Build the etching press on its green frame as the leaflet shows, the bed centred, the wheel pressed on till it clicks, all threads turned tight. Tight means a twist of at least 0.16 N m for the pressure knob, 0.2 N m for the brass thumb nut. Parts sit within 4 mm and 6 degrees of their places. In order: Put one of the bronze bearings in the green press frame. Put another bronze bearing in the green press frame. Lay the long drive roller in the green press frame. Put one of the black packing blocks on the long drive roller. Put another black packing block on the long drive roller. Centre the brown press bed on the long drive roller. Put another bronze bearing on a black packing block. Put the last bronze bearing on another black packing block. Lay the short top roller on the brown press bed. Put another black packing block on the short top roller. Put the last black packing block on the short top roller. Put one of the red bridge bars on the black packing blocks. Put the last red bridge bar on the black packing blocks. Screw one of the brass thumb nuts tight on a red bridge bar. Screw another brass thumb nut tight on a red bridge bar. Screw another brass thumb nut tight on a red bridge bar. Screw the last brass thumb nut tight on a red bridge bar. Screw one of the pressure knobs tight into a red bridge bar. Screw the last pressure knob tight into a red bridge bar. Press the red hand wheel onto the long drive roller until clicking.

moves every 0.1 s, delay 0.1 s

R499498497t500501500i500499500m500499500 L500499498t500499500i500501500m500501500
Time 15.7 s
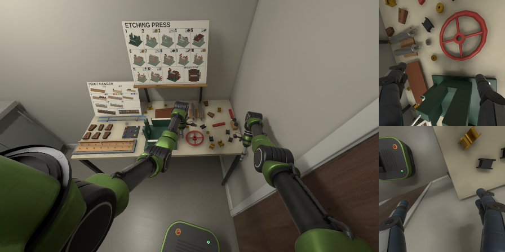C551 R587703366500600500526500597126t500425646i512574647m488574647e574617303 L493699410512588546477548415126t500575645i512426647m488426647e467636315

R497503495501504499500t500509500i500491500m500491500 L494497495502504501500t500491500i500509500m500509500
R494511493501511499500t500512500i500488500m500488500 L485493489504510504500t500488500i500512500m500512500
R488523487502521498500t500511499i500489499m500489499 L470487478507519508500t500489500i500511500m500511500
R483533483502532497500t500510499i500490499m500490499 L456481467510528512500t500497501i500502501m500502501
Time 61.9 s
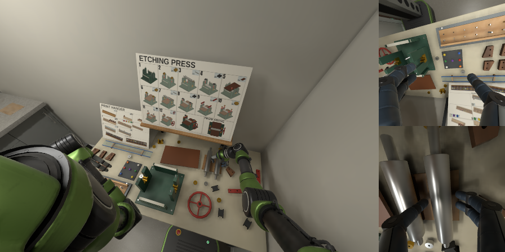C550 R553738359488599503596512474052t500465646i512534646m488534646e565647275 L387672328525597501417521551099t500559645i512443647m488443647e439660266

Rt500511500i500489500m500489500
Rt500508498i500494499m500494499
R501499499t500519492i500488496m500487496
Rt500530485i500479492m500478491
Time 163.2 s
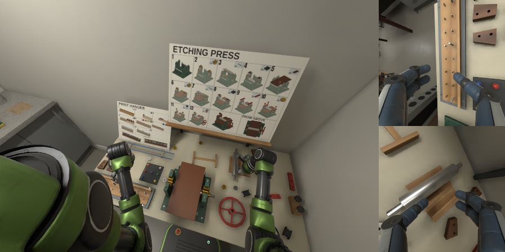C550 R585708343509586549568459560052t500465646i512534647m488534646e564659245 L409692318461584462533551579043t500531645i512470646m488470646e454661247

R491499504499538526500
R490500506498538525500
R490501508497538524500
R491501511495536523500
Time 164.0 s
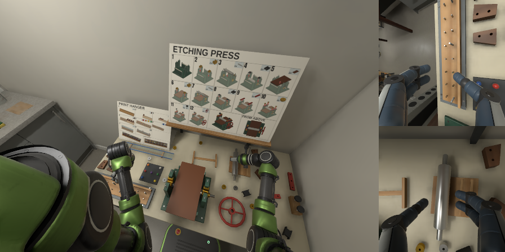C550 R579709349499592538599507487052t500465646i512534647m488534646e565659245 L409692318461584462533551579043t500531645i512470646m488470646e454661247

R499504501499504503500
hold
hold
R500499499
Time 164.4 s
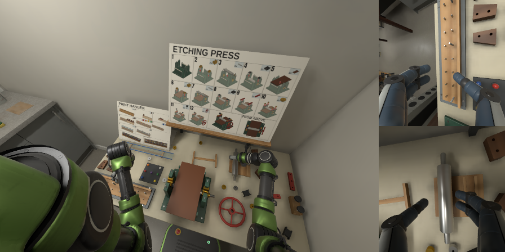C550 R579711350497593536597512478052t500465646i512534647m488534646e565659246 L409692318461584462533551579043t500531645i512470646m488470646e454661247

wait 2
R501506496498498504500
R503512492496497508500
R504516491493495511500
R503515494492494512500
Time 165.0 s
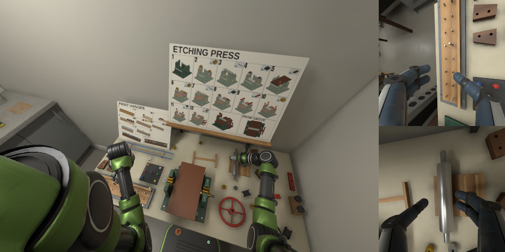C550 R579712349493594534597515479052t500465646i512534647m488534646e566658247 L409692318461584462533551579043t500531645i512470646m488470646e454661247

R503511497490495513500
R502507501488496512500
R502505504487499509500
R501505506486502505500
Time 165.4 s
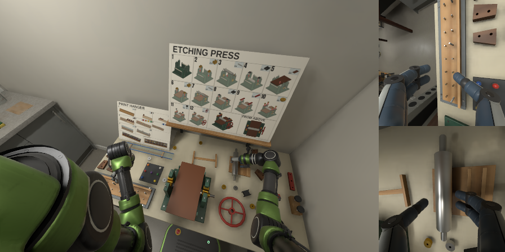C550 R579717348478595524595526482052t500465646i512534647m488534646e571656254 L409692318461584462533551579043t500531645i512470646m488470646e453661247

R499509506487503498500
R497512506488503492500
R497513504491502488500
R497511503493501488500
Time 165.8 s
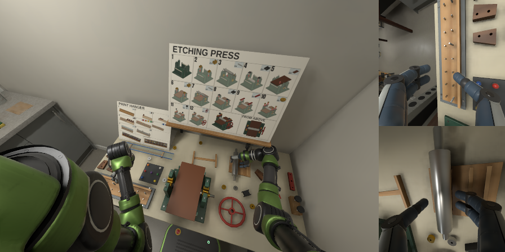C550 R579720350477597510594524476052t500465646i512534647m488534646e574652263 L409692317461584462533551579043t500531645i512470646m488470646e453661247

R499507501496501491500
hold
hold
hold
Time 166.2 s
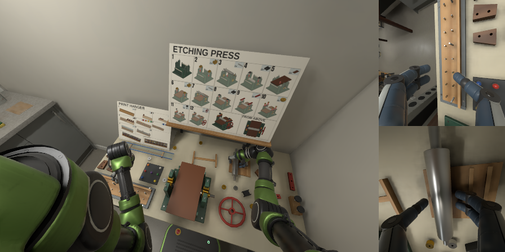C550 R579723350488599503596512474052t500465646i512534647m488534646e572651265 L409692317461584462533551579043t500531645i512470646m488470646e454661247

hold
Rt500508500i500492500m500492501
R499499499500501500500t500512500i500488500m500489501
R499499499500500500500t500511500i500489500m500489500
Rt500509497i500493498m500493498
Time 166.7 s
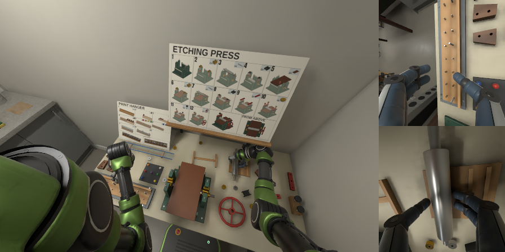C550 R579723351489599504596512474039t500471646i512528647m488528647e572651265 L409692317461584462533551579043t500531645i512470646m488470646e454661247

R500500499t500519492i500485495m500486495
Rt500530486i500476491m500477491
Rt500532485i500474490m500475491
R500498499500500501500t500532485i500473490m500474490
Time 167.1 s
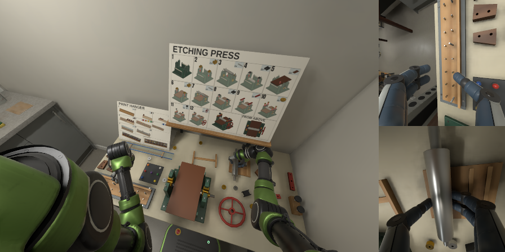C550 R579723350489599503596512474031t500476644i512524646m488524646e572651265 L409692317461584462533551579043t500531645i512470646m488470646e454661247

R501496498501500504500
R501493496502499508500
R500489492504499510500
R499486489506497510500
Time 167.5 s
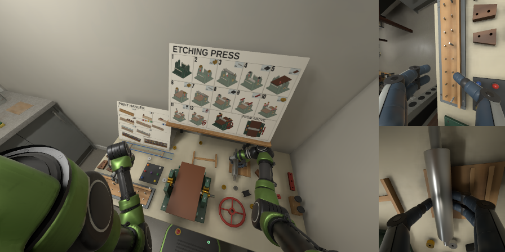C551 R579723350484599504595517474031t500476644i512524646m488525646e573651264 L409692317461584462533551579043t500531645i512470646m488470646e453661247

R498481487511492509500
R497479487517486508500t500530485i500471488m500473489
R495472488524479506500
R492471490530474504500 L499500498
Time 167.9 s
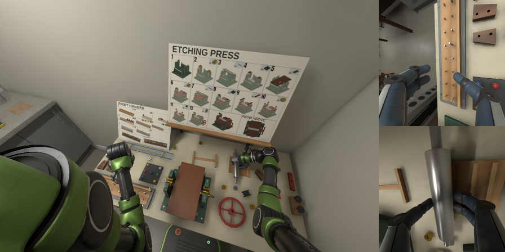C551 R578719346473595515595529487031t500477644i512525647m488525647e573653259 L409691317461584462533551579043t500531645i512470646m488470646e453661246

R487471492533470500500
R481474493534469495500
R474475493533469489500
R469476493532469484500
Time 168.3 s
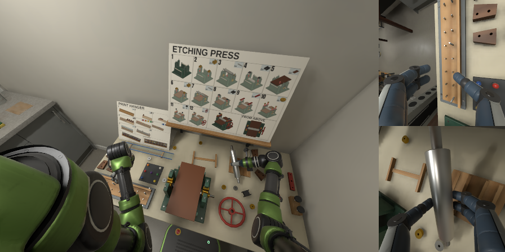C551 R573711344465586538593525528031t500477644i512525647m488525647e571656252 L409691317461584462533551579043t500531645i512470646m488470646e453661246

R465476492530469480500
R463477491528469477500
R463478491525469474500
R464480490523468473500
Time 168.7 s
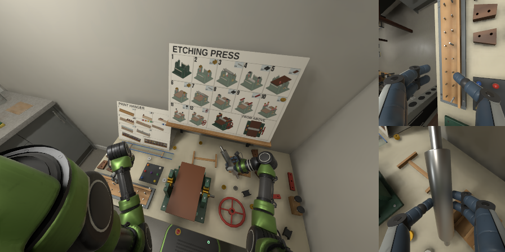C551 R562705343468578554578490562031t500477644i512525647m488525647e564659244 L409692317461584462533551579043t500531645i512470646m488470646e453661246

R466481490521468472500
R468482489520467472500
R471482489519466472500
R473483488517465473500
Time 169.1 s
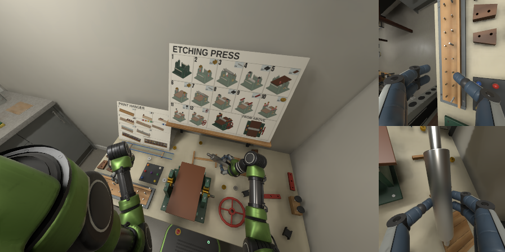C551 R551700341471574561543453577031t500476644i512524647m488524646e559660236 L409692317461584462533551579043t500531645i512470646m488470646e454661246

R474483488515464473500
R474483487514464473500
R474481488513463472500i500475489m500476490
R473480488513463472500
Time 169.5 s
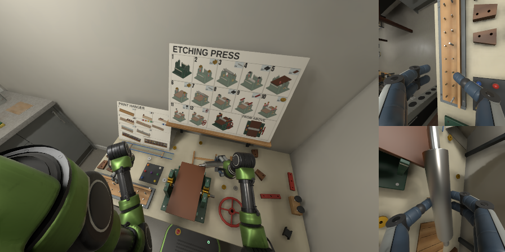C551 R542696337469573561493434575031t500474644i512522646m488523646e558661232 L409692317461584462533551579043t500531645i512470646m488470646e454661247

R471477489511463472500
R470475489510463472500
R468473490509463473500
R468472490508462473500
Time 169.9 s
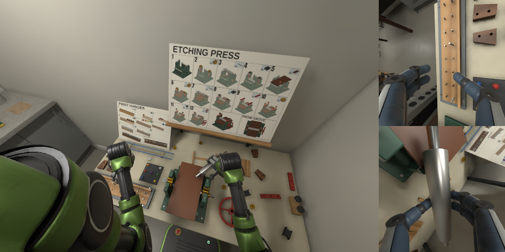C550 R533690334468576557444436553031t500474644i512522646m488523646e557661230 L409692317461584462533551579043t500531645i512470646m488470646e454661247

R467472490507462473500
R467471489505462473500
R467471487503461473500
R467472486501461474500
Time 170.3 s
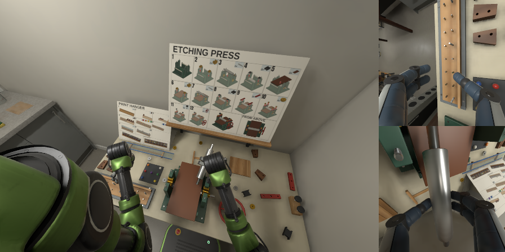C550 R522683332469582548411457517031t500474644i512522646m488523646e555661232 L409692317461584462533551579043t500531645i512470646m488470646e454661247

R468473484499460475500
R470476482497460476500
R472479480496459477500
R474484477495459477500
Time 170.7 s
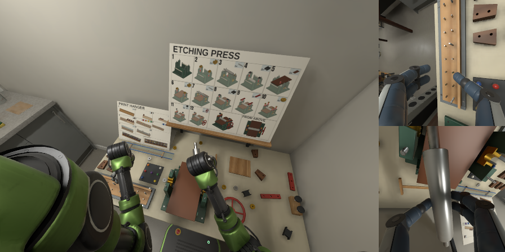C550 R512676327475591534405484474031t500475644i512523646m488523646e551660237 L409692317461584462533551579043t500531645i512470646m488470646e454661247

R476489475494458479500
R479494472493457480500
R481499470492457482500
R483504468491457484500
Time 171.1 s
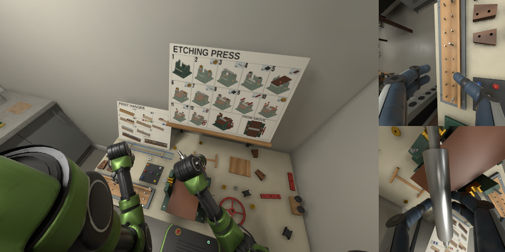C550 R504674319486598517426501433031t500475644i512523646m488523646e547660238 L409692317461584462533551579043t500531645i512470646m488470646e454661247

R486510468491459486500
R489514471492463489500
R493515477493472493500
R495513484495482496500
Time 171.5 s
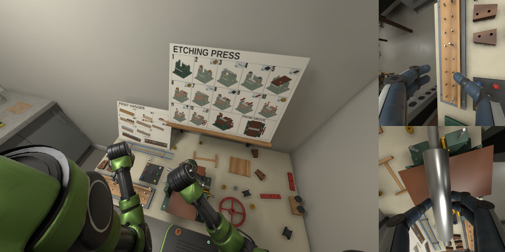C550 R499679309497600503463502407031t500475644i512523646m488523646e548660235 L409692317461584462533551579043t500531645i512470646m488470646e454661247

R498507491
hold
R500496498500499500500
hold
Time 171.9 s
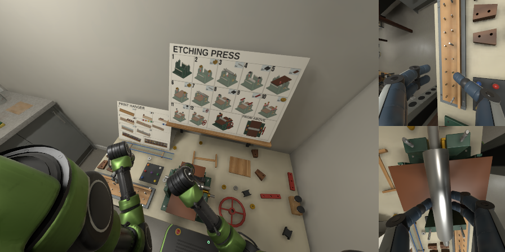C550 R498683306500600500474500404031t500475644i512523646m488523646e550660233 L409692317461584462533551579043t500531645i512470646m488470646e454661247

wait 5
R502494498t500532486i500474488
hold
hold
hold
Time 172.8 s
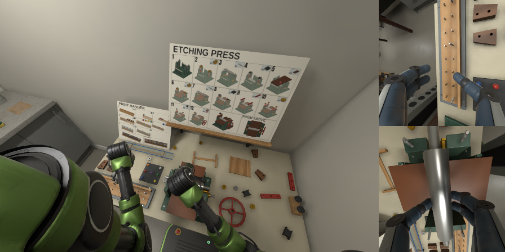C550 R498683306500600500474500403031t500475644i512523646m488523646e550660233 L409692317461584462533551579043t500531645i512470646m488470646e454661247

hold
R501505497501500499500
R501514497501501499500
R501519496
R501518497
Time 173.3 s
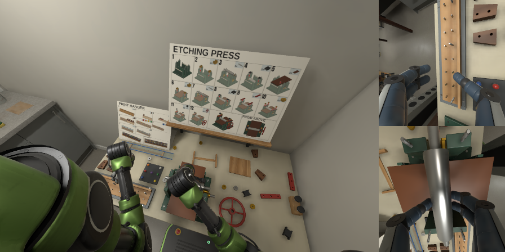C550 R498685306501600500474500403031t500475644i512523646m488523646e551661232 L409692317461584462533551579043t500531645i512470646m488470646e454661247

R501515498
R501514498
R501512499
R501511498
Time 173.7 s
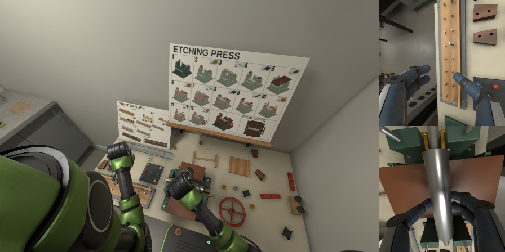C550 R499692306501600500473500404031t500475644i512523646m488523646e553661231 L409692317461584462533551579043t500531645i512470646m488470646e454661247

R501506499
hold
hold
hold
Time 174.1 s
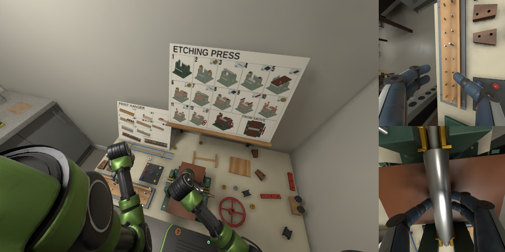C550 R499697306501600500473500404031t500475644i512523646m488523646e554661230 L409692317461584462533551579043t500531645i512470646m488470646e454661247

R500499498t500525491i500479492m500481493
R500497498500501500500t500509498i500493498m500493498
R500487498t500499500i500501500m500501500
R501476498t500498500i500502500m500502500
R505468496500501500500t500498499i500503500m500503500
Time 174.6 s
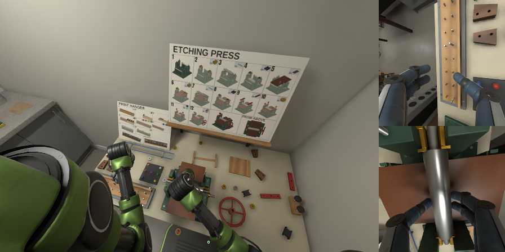C550 R498695306501600500473501404034t500473645i512524646m488525646e553661230 L409692318461584462533551579043t500531645i512470646m488470646e454661247

R511469490499503500500t500495500i500507500m500506500
R526473480499509500500t500494500i500508500m500508500
R541478469498515499500t500494501i500507500
R556485460498521499500m500504500
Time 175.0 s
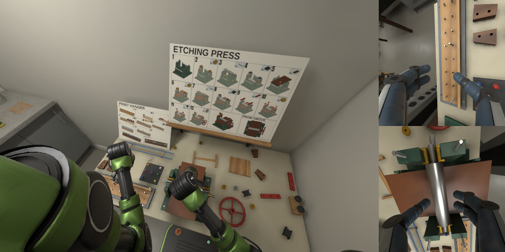C550 R503685303500600500467500405046t500468645i512531646m488531646e554661230 L409692318461584462533551579043t500531645i512470646m488470646e454661247

R566491455498526499500
R574497455497530499500
R577502458497532498500
R579509464497534497500
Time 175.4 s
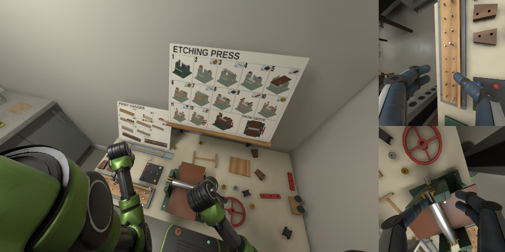C550 R524682289500600498442498419051t500465645i512534646m488533646e564661219 L409692318461584462533551579043t500531645i512470646m488470646e454661248

R580514468497535496500
R581520473497537495500
R581524477498538495500
R581527479498539494500
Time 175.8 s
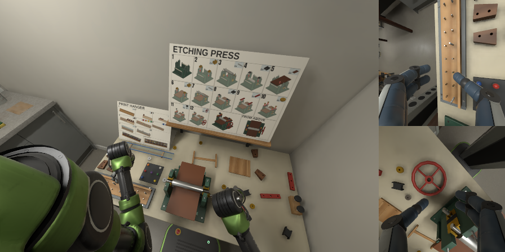C550 R550687279501600494415498447051t500465645i512534646m488533646e571657202 L409692318461584462533551579043t500531645i512470646m488470646e454661248

R581528481498540493500
R581528481498540492500
R582528481499540491500
R581529480499540491500
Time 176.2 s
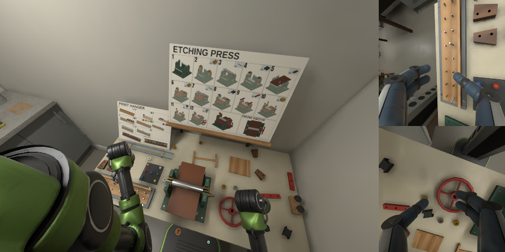C550 R576695274504599490401503489051t500465645i512534646m488533646e560655192 L409692318461584462533551579043t500531645i512470646m488470646e454661248

R581529479500540491500
R581529477501539491500
R580529475502538491500
R576529473504535492500
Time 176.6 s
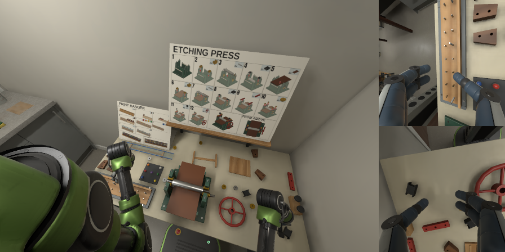C550 R602705267507599488406511533051t500465645i512534646m488534646e547657199 L409692318461584462533551579043t500531645i512470646m488470646e454661248

R570528473504532492500
R554526477504524494500
R538522483503517495500
R520515490
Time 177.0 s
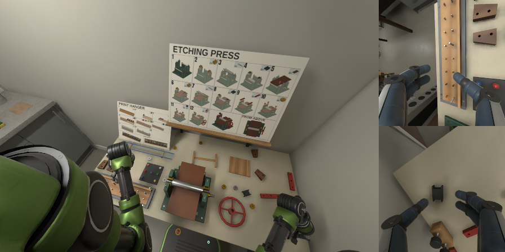C550 R623713259510599489424515563051t500465645i512534646m488533646e545659212 L409692318461584462533551579043t500531645i512470646m488470646e454661247

hold
hold
hold
hold
hold
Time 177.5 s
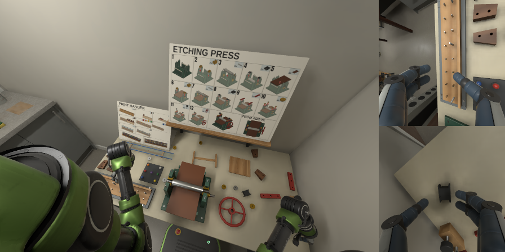C550 R627716258512599490427516567051t500465645i512534646m488534646e546660215 L409692318461584462533551579043t500531645i512470646m488470646e454661248

hold
hold
hold
R500500500
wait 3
R499511500t500504500i500496500m500496500
R499521500t500508498i500494499m500494499
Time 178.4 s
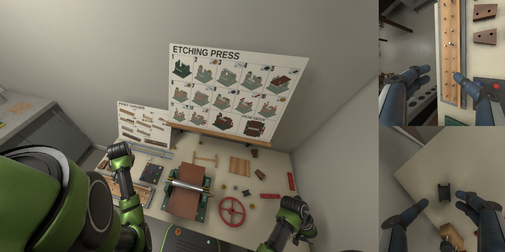C550 R627716258512599490427516567051t500465645i512534646m488533646e546660215 L409692318461584462533551579043t500531645i512470646m488470646e454661247

R499527500t500503500i500497500m500498500
R500524500t500509498i500493499m500493499
R500516500t500498501i500500501m500500501
Rm500501501
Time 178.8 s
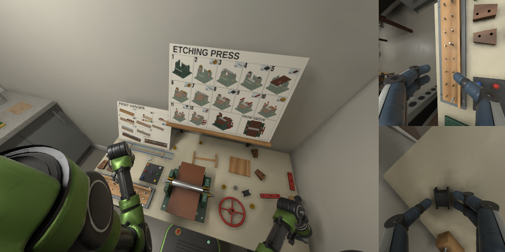C550 R627724258512599490427516567037t500473644i512527646m488527646e547660216 L409692318461584462533551579043t500531645i512470646m488470646e454661248

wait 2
Ri500501500
hold
R500500499500501500500t500508500i500491500m500491500
Rt500512500i500488500m500488500
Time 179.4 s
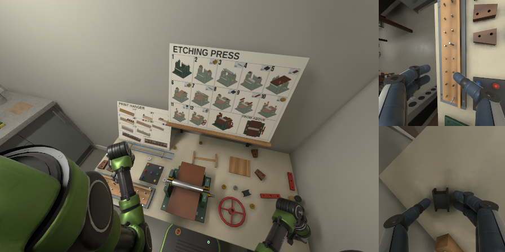C550 R627726258512599490427516567043t500469645i512529647m488529647e547660216 L409692318461584462533551579043t500531645i512470646m488470646e454661248

R500500499t500512500i500489500m500489500
Rt500509498i500493498m500493498
Rt500520491i500485494m500484494
Rt500530484i500476489m500476489
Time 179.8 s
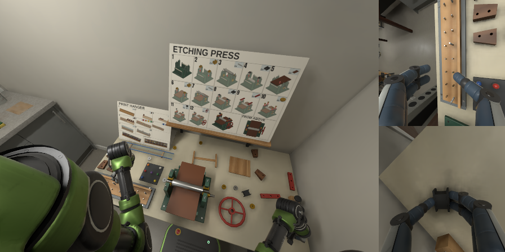C550 R627726258512599490428516568025t500478646i512521647m488521647e547660216 L409692318461584462533551579043t500531645i512470646m488470646e454661247

Rt500530484i500475489m500474489
Rt500530484i500472487m500472487
R499496500m500471487
R497488501501501500500
